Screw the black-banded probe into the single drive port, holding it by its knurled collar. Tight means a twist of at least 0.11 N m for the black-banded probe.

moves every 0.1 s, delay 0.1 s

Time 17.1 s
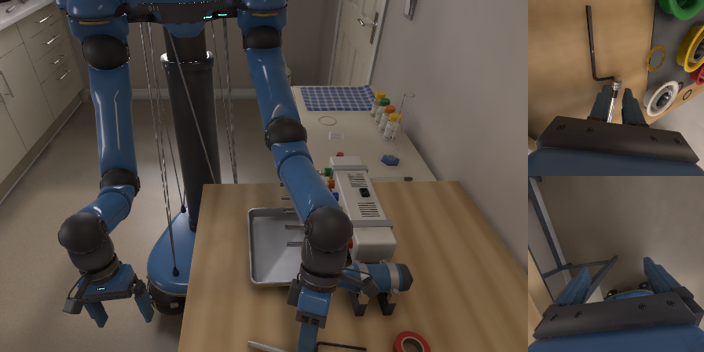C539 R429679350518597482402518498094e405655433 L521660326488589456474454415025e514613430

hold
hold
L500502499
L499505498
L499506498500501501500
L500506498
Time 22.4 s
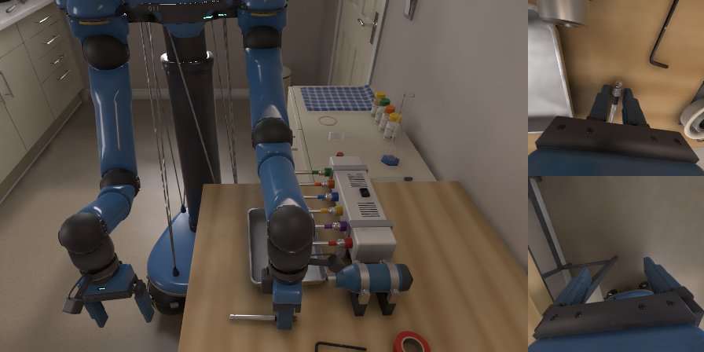C539 R429679350518597482402518498094e405655433 L513664343500599490496490401026e506613429

hold
L501503500
hold
hold
L501502500500500499474
hold
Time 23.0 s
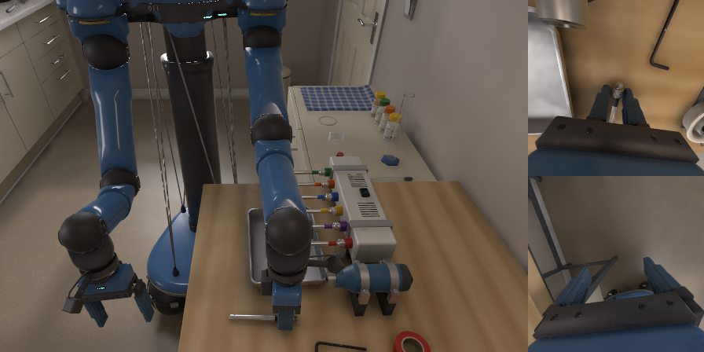C539 R429679350518597482402518498094e405655433 L513665344502600491496491400026e505611428

L501503500500500500500
hold
hold
hold
hold
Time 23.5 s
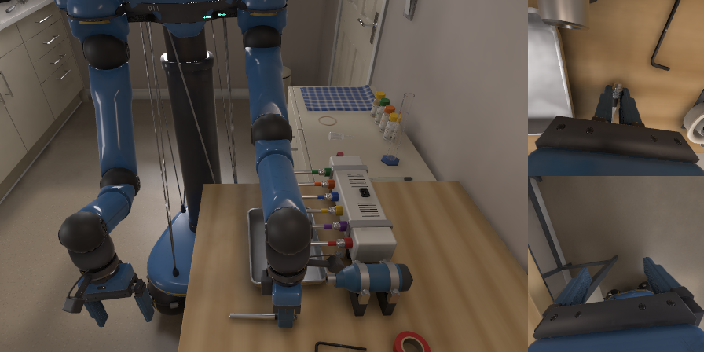C539 R429679350518597482402518497094e405655433 L513665344503600492496492400017e505611428

hold
R500498500 L501500498
R500494500e500494501 L501496498e500493500
R500487499e500487501 L500488499e500486500
R500481500e500481500 L500480501e500481500
R500475501e500479500 L499474501e500479500
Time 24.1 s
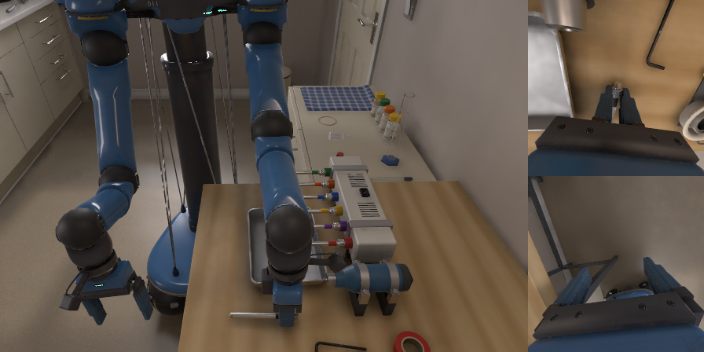C539 R429675350518597482402518498094e405652432 L513662343503600492496492400017e505607428

R500474501e500479499 L500473501e500479500
R500478501e500480500 L500477501e500480500
R500479500e500480500 L500479500e500479500
R500481500e500481501 L500481500e500479500
R500480500e500480501 L500479500e500479500
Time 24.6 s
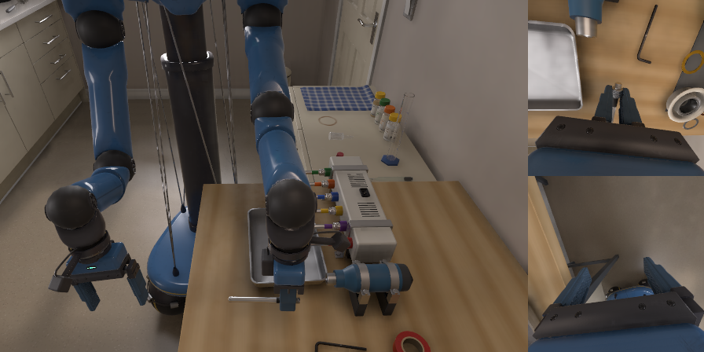C539 R429662350518597482402518498094e405640432 L513648343503600491496491400017e505596428

R500480501e500480501 L500479501e500479500
R500479501e500480501 L500478501e500479500
R500480500e500480501 L500480501e500480500
R500479500e500480500 L500479500e500479500
R500479500e500480500 L500480500e500479500
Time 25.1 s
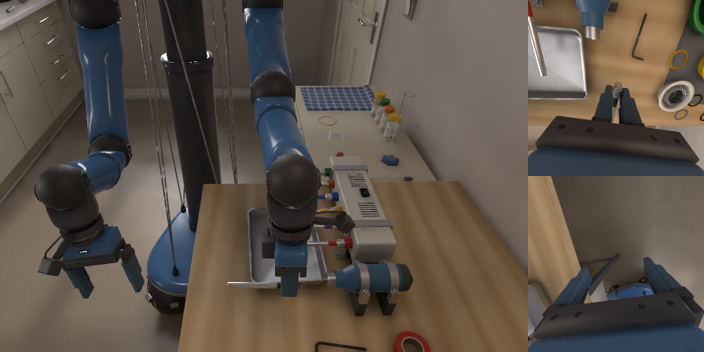C539 R429651350518597482402518498094e405628432 L513637343503600491496492400017e505584428

R500482500e499481502 L500482500e500480500
R500488501e499484503 L500488501e500483500
R500495501 L500494501
hold
hold
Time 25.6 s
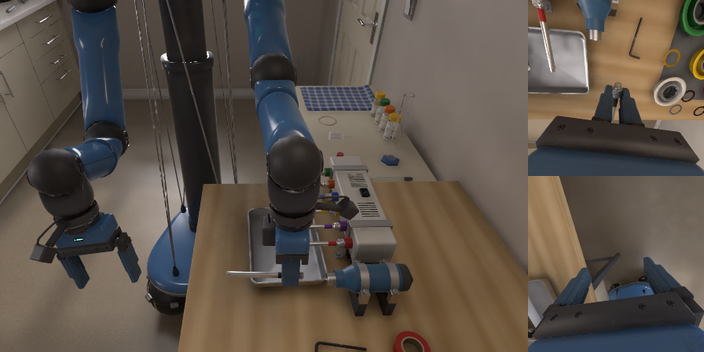C539 R429644351518597482402518498094e405619433 L513631344503600491496491400017e505575428

hold
hold
L501503502496500500500
L503507504491499500500
L505512507487499501500
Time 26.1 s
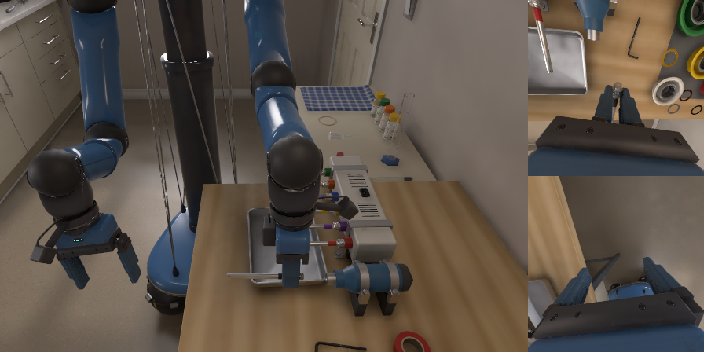C539 R429644350518597482402518498094e405620433 L514632344503599487496487401017e506579429

R500499500 L506514508484499501500
L506515510482499501500
L506515510481498501500
L507514509482498501500
L507514509482499501500
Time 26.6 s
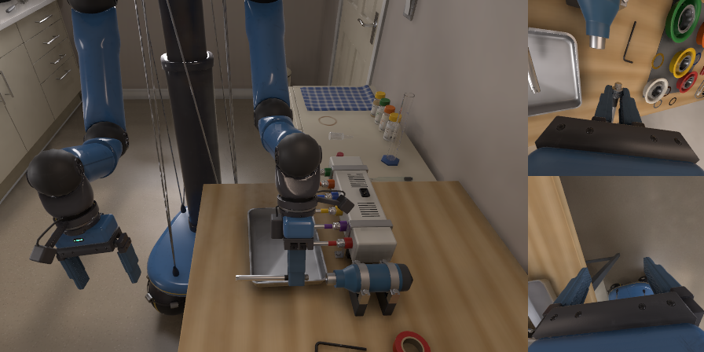C539 R429644350518597482402518498094e405620433 L517640348502590456500456410017e507610447

L506513508482499501500
L506513508483498501500
L506511508485498501500
L506509507487499500500
L509506505492500500500
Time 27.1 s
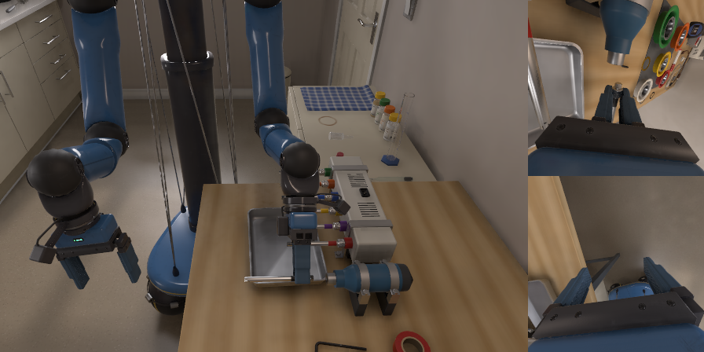C539 R429644350518597482402518498094e405620433 L521647353502572431503431428017e507627467

L511505503496500500500
L508503501
hold
hold
hold
hold
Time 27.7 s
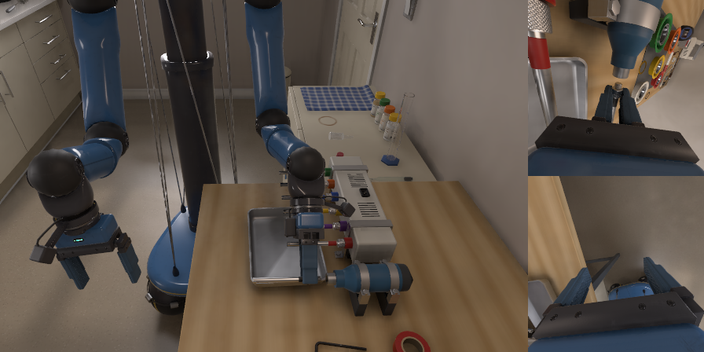C539 R429644350518597482402518498094e405620433 L524649354502568427503427432017e507629472

hold
L500499501
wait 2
L499499500
hold
L500499500
L503500501499499500500
L506500501
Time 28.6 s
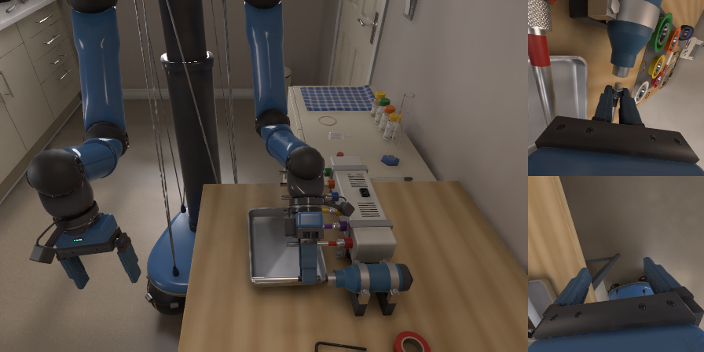C539 R429644350518597482402518498094e405620433 L524648354503568427503427432017e507629472

L506500500
L505499500
L504499501
L504499501
L504499500
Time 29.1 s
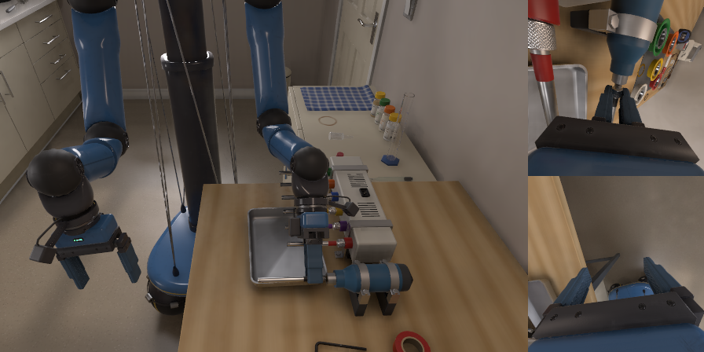C539 R429644350518597482402518498094e405620433 L527648354503567426503426433017e508630473

L504499500
hold
hold
hold
L502500500507500500500
